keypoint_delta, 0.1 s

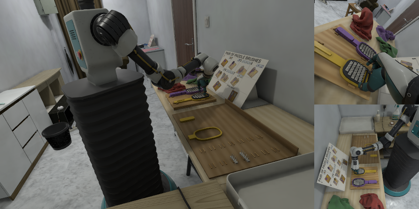R 239 458 1091, 1 100 0, -19 0 98, 42, tips 15 8 124, 15 86 126, 6 43 74, -10 40 66, -21 39 60. Base. Camera 525, -6 42 90, 99 14 0

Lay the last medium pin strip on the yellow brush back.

R501475479492500499507500501t500500500i500500500m500500500r500501500l500500500 B500500500
